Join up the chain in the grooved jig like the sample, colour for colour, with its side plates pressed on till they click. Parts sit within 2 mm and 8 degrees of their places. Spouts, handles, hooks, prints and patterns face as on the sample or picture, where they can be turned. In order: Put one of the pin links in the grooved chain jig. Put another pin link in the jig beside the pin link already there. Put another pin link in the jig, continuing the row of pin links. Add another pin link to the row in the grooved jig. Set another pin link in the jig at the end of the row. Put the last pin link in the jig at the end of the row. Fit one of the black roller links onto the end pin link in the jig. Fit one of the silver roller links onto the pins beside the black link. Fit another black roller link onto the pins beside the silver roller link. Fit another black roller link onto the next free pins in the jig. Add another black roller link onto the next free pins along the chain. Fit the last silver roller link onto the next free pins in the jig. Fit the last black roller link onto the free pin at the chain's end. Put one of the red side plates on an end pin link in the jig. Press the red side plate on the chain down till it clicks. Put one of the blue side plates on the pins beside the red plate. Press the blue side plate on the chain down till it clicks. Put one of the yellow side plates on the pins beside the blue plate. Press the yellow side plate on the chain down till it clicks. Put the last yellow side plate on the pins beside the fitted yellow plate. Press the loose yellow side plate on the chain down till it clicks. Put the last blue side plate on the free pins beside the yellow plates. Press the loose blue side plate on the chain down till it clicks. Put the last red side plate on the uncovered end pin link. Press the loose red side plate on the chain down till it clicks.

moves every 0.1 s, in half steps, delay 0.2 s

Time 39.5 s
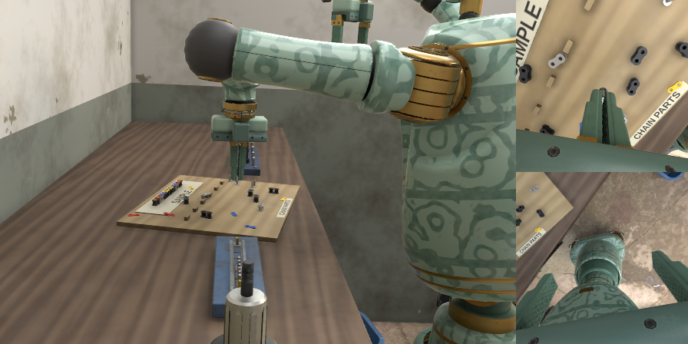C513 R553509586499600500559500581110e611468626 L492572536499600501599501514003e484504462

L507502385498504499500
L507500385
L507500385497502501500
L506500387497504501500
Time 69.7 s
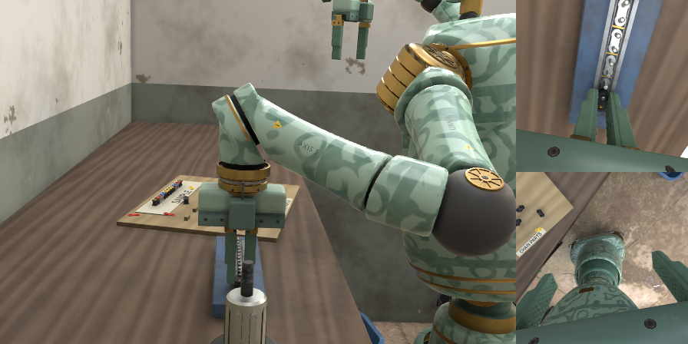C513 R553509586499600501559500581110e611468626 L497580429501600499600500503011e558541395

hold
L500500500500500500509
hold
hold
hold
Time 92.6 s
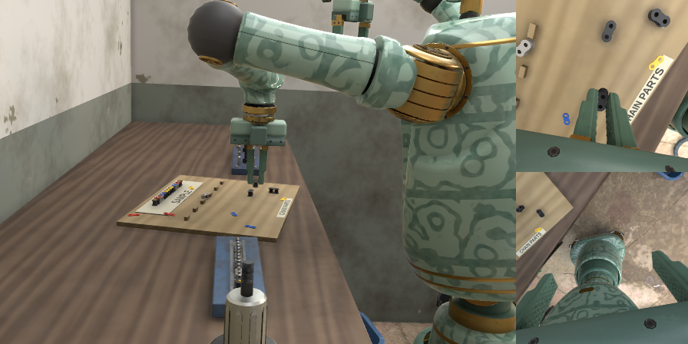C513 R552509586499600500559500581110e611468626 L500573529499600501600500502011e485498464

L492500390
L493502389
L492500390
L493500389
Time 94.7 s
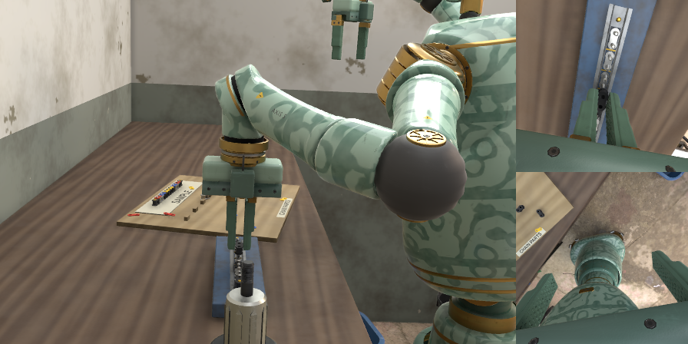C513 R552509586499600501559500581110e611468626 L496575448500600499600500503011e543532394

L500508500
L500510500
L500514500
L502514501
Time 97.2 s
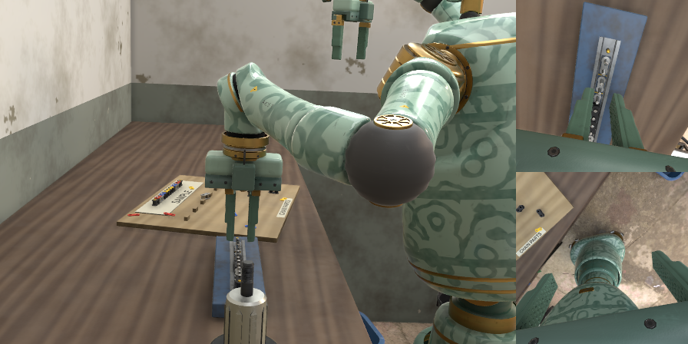C513 R553509586499600501559500581110e611468626 L496574461499600499600501501020e529526398

L503498607502506501500
L505500610503506499500
L503498609503504499500
L503498609502504501500
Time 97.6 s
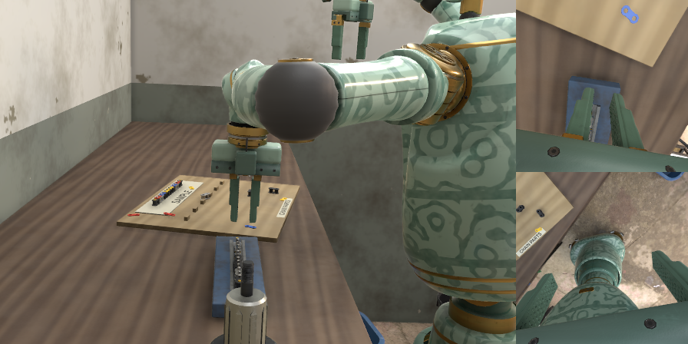C513 R552509586499600501559500581110e611468626 L497574487499600499600501497020e505511413

L503498609502506501500
L504498612503506499500
L504498612503504499500
L503498609503506499500
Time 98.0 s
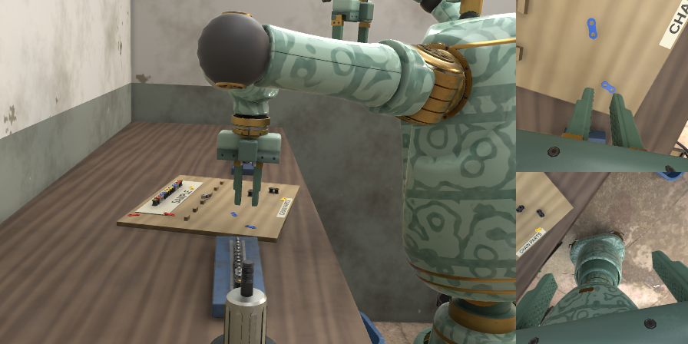C513 R552509586500600501559500581110e611468626 L498574511499600499600501493020e489501439

L503498609
L503498609502504501500
L503498609502506501500
L503500607503506499500
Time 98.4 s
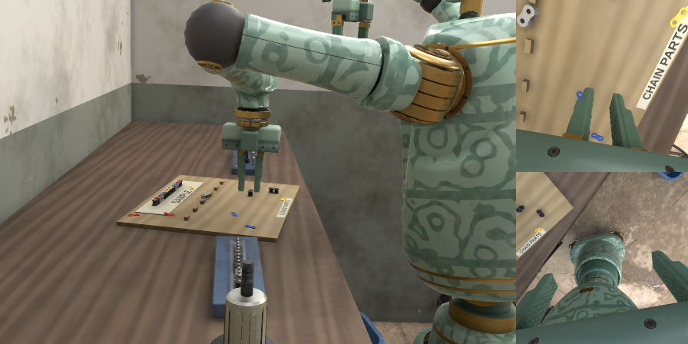C513 R552509586500600501559500581110e611468626 L498574532499600499600501490020e484498465

L501504597503504499500
L501510581503504502500
L501516548
L498520520502502501500
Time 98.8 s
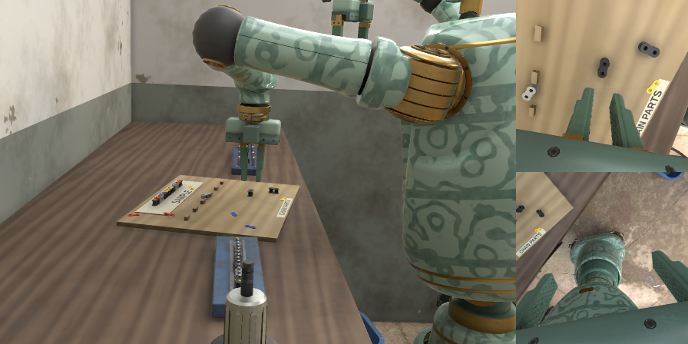C513 R552509586500600501559500581110e611468626 L499576554499600499599501486020e486500485

L497514505
hold
hold
hold
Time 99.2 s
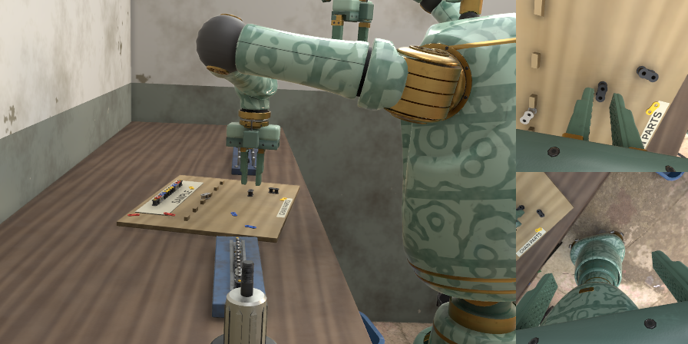C513 R552509586499600501559500581110e611468626 L499579555499600500599501486020e486502487

L501510498
L501520498
L500520500
L500514500
L501510498
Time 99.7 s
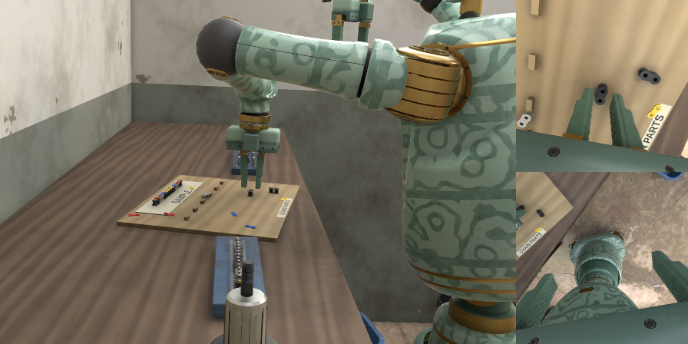C513 R552509586500600501559500581110e611468626 L499582555499600500599501486020e486504488

hold
L500502500
L500500500500498500488
hold
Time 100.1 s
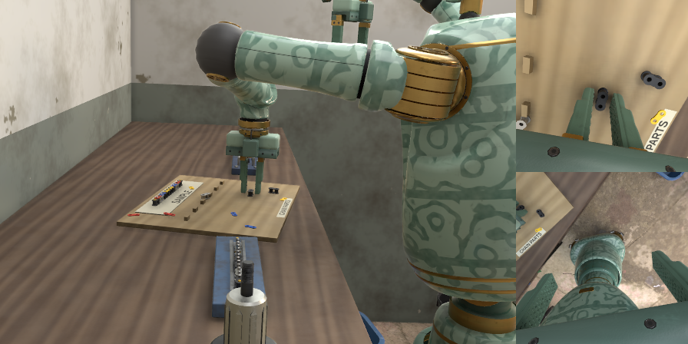C513 R552509586499600501559500581110e611468626 L499584555499600500599501486020e486505488

hold
hold
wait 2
L501486498
L501470494
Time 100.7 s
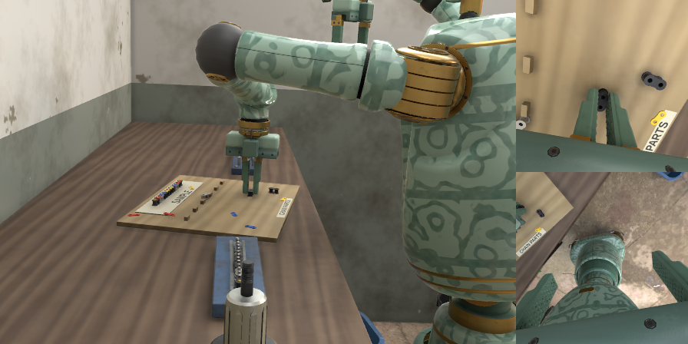C513 R552509586499600501559500581110e611468626 L499583555499600500599501486011e486505488

L500454479
L499448456500498500500e497458455
L499462428500496500500
L499484403498494499500
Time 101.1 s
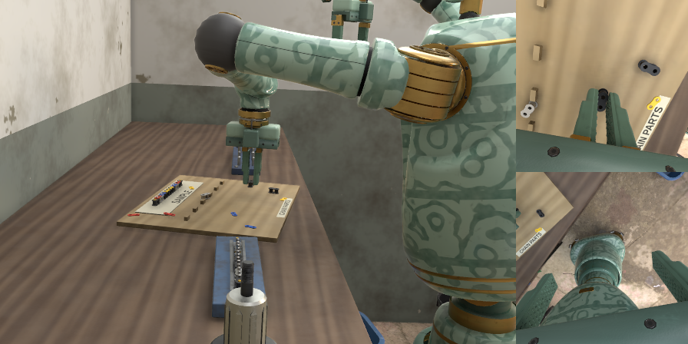C513 R552509586500600501559500581110e611468626 L498575550499600500599501487011e485499482

L497496391498494499500
L496500388498496499500
L498500389498496499500
L499500387497494501500
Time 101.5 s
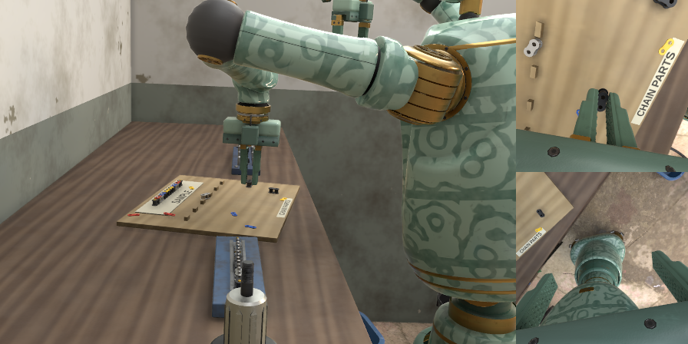C513 R552509586499600501559500581110e611468626 L498573528499600501600501491011e485498459

L497500386497494501500
L497502386498496499500
L498500389498496499500
L496500388497494501500
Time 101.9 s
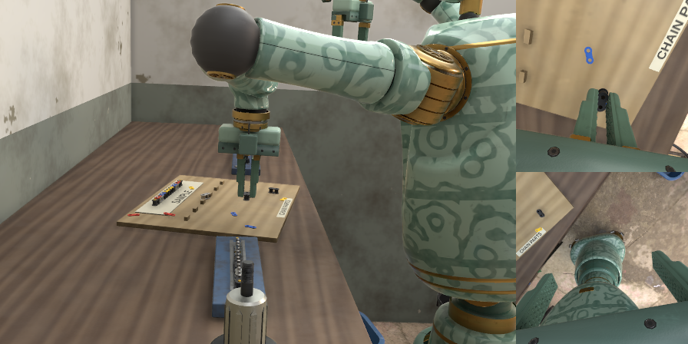C513 R552509586499600500559500581110e611468626 L497573504499600501600501495011e492502433

L497502386497494501500
L499502387
L498500389497496501500
L497500391497494501500
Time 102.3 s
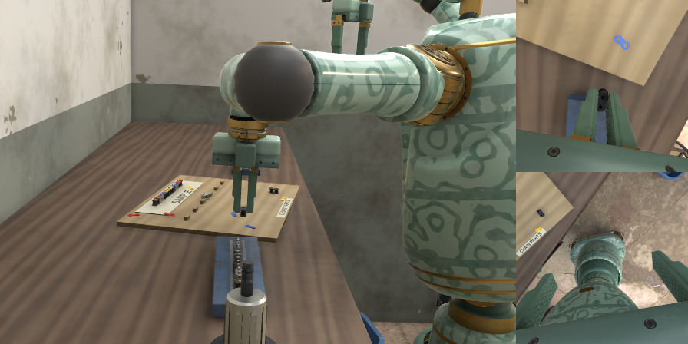C513 R552509586499600500559500581110e611468626 L496573480499600501600501498011e510515409

L497502398e605560446
L498504409498496499500e590548465
L498508437e557526484
L499512465e529512493
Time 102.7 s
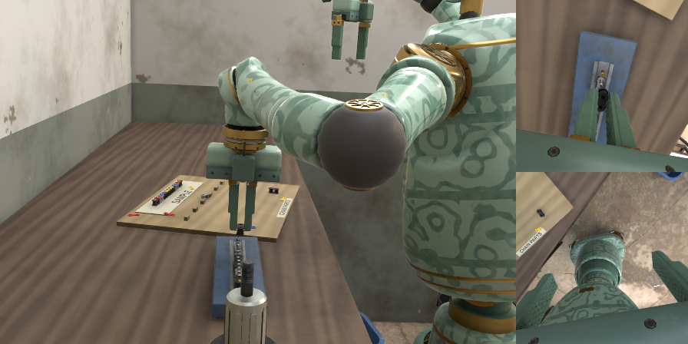C513 R553508586499600501559500581110e611468626 L496573459499600501600501501011e533527396

L499508486497498501500e509506500
hold
hold
hold
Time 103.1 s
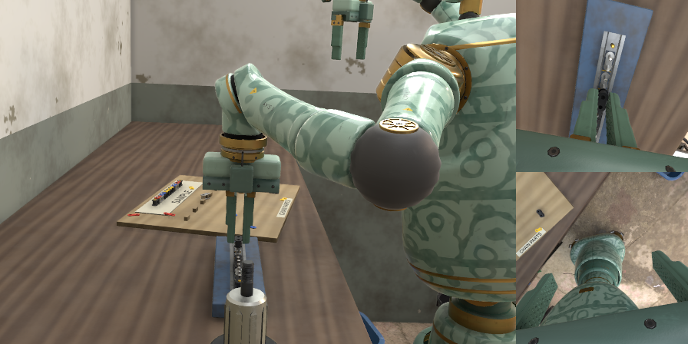C513 R552508586499600501559500581110e611468626 L495575454499600499600501503011e537529395

L500504500
L502508501
L502508501
L500506500
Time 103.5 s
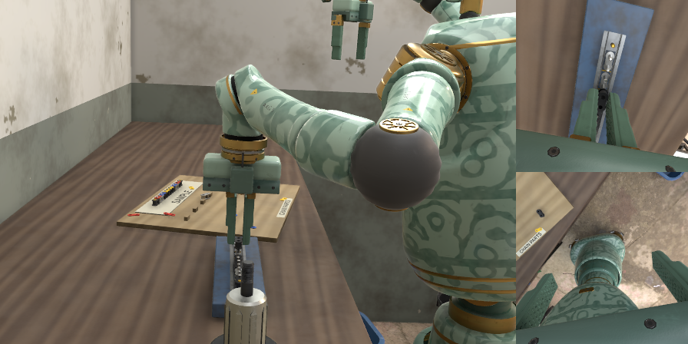C513 R552509586500600501559500581110e611468626 L496576454499600499600501503011e537529395

L500510500
L501514498
L501514498
L500514500
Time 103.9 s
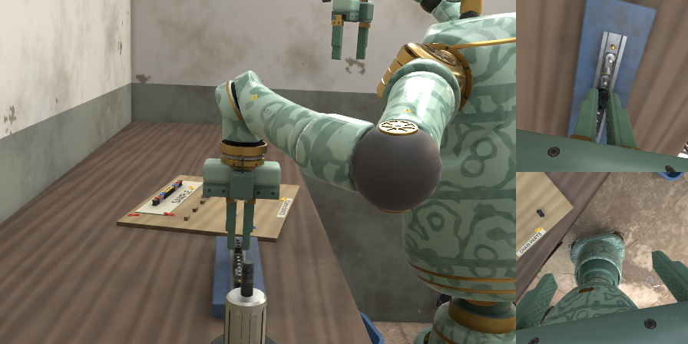C513 R552509586499600501559500581110e611468626 L496578454499600499600501503011e537530395

hold
hold
hold
L503500499500500500510
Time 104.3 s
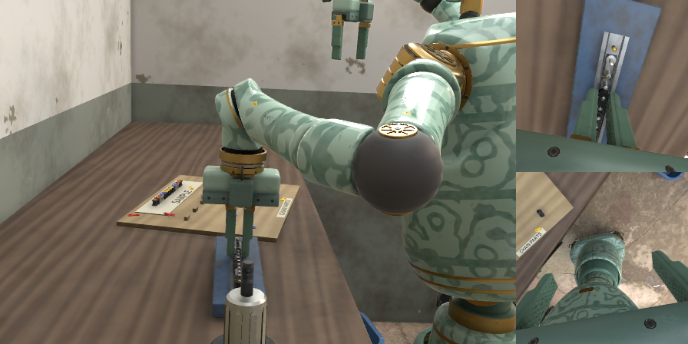C513 R552509586499600501559500581110e611468626 L495580454499600499600501503011e537530395

L503500499500500500509
hold
hold
hold
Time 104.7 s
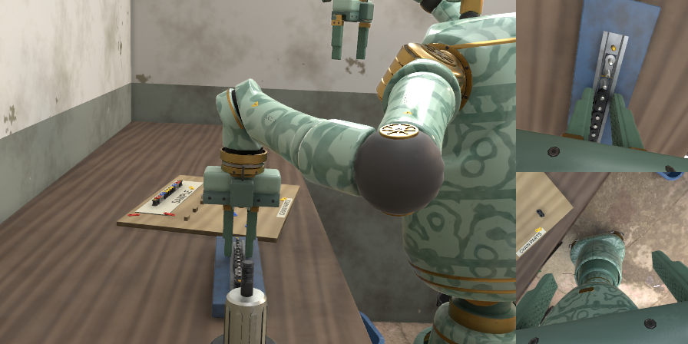C513 R552509586499600501559500581110e611468626 L496580454499600499600501503020e538530395

L500498500
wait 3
L500488500e496500503
L501476503e491496504
L497472514500504500500
L494476531500508500500
L487486557500512500500
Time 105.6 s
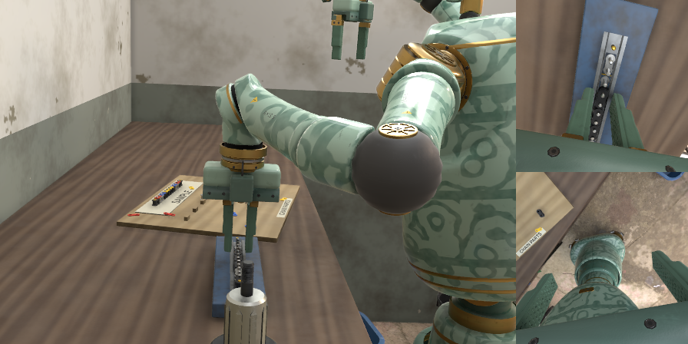C513 R553509586500600501559500581110e611468626 L496577455499600499600501503020e535529396

L483496580500516500500
L478498593500520500500
L476498601500520500500
L477498604500520500500
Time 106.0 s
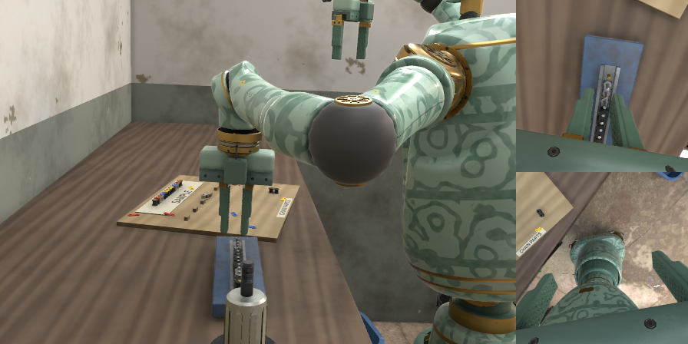C513 R552509586499600501559500581110e611468626 L492574471499600499599501490020e517519404

L477500604503522499500
L477500604503522499500
L477498604502520501500
L477498604502522501500
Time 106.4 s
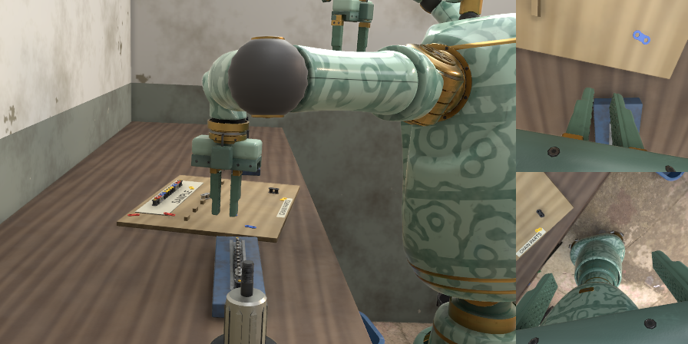C513 R552509586499600501559500581110e611468626 L487575491500600499597500476020e497506424

L477498604503522499500
L477498604503522499500
L475498603502520501500
L475498603503520502500
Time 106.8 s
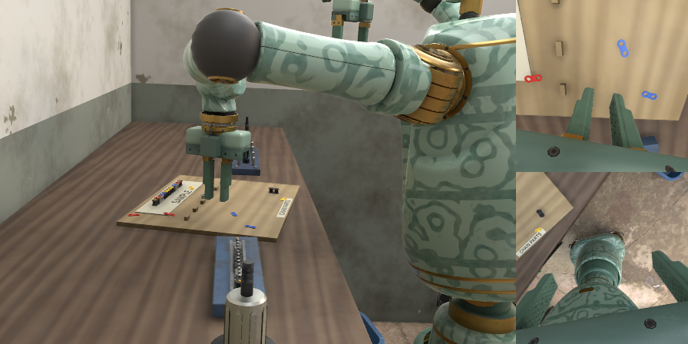C513 R552509586499600501559500581110e611468626 L481574516500600499591499459020e487501447

L478500602503522502500
L480506590502520501500e494504588
L483510573502516501500
L487516543502510501500
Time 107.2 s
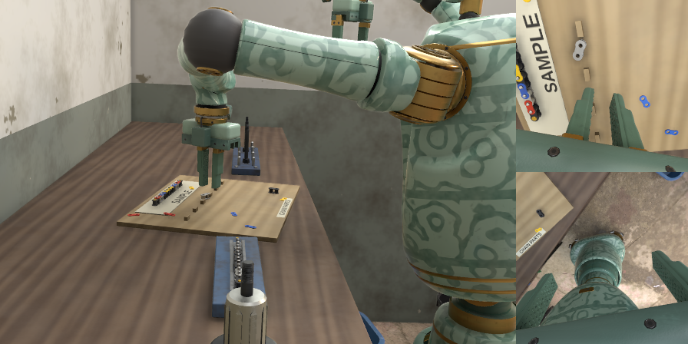C513 R552509586499600501559500581110e611468626 L477575535500600499585500447020e484501468

L493522517502506501500
L496516503
L500504500
hold
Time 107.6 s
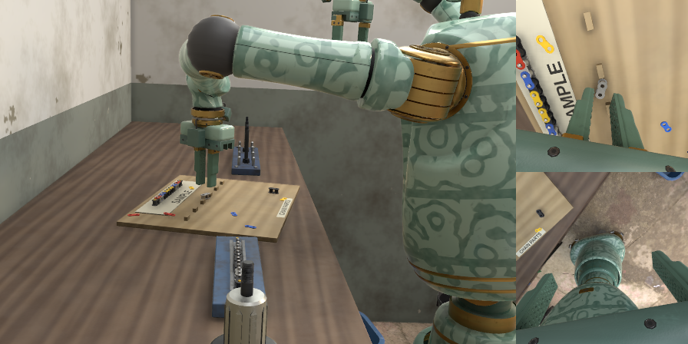C513 R552509586500600501559500581110e611468626 L475579543500600499581500441020e484504474

hold
L501502498
L501508498
L500512500
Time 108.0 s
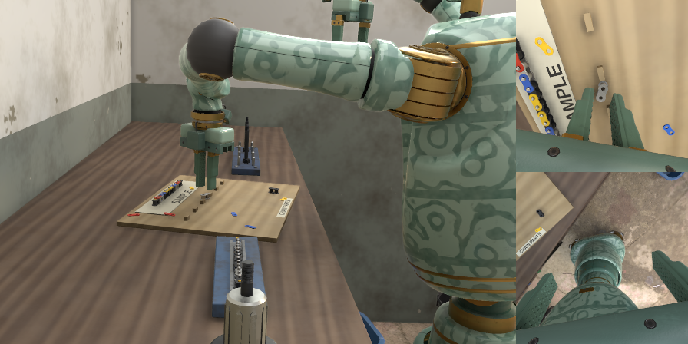C513 R552509586499600501559500581110e611468626 L475579543500600500581500441020e484504474

L500514500
L500514500
L501512498
L501508498
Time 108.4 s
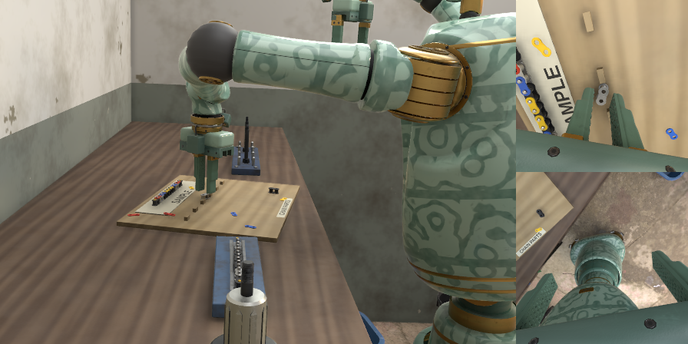C513 R552509586499600501559500581110e611468626 L475582543500600500581500441020e484506475

L500506500
L500502500
hold
L503498499500500500488
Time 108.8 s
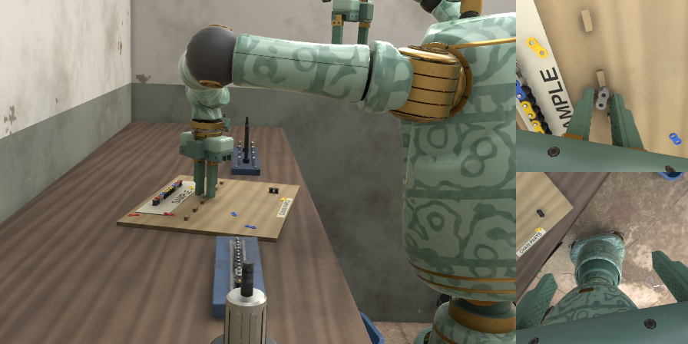C513 R552509586499600501559500581110e611468626 L475584543500600500581500441020e484507475

hold
hold
hold
hold
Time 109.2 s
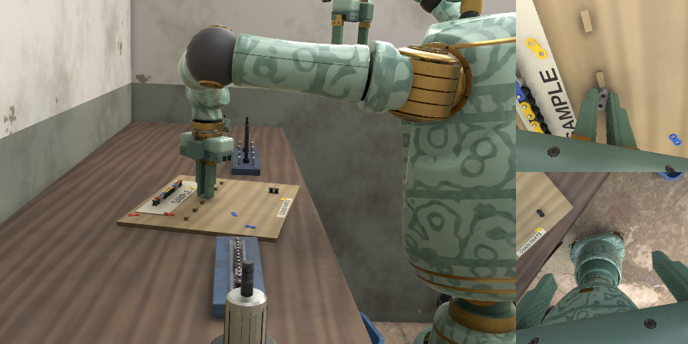C513 R552509586499600501559500581110e611468626 L475584543500600500581500441011e484507475

hold
L500486500
L502470497
L504454484500494500500
L508448465500486500500
L515464435500482500500
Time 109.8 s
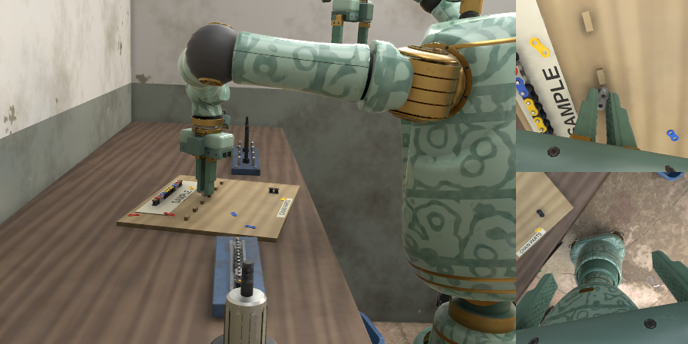C513 R552509586500600501559500581110e611468626 L475580543500600500581500442011e484504473

L522484411500480500500
L527494398500478500500
L527498394498476499500e520494399
L527500394498476499500
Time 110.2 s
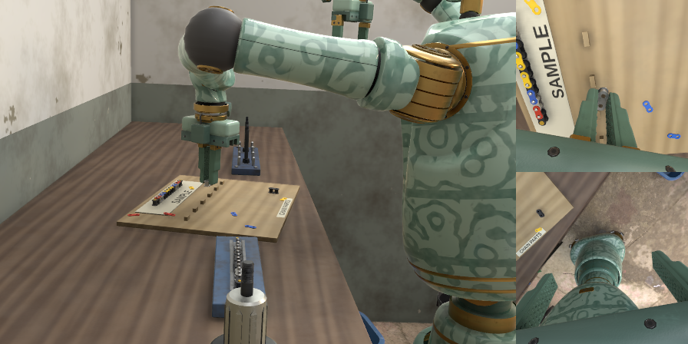C513 R552509586500600501559500581110e611468626 L479573525499600501590501456011e485500455

L527500394498478499500
L528500392498478499500
L526500391498476499500
L525502393498476499500
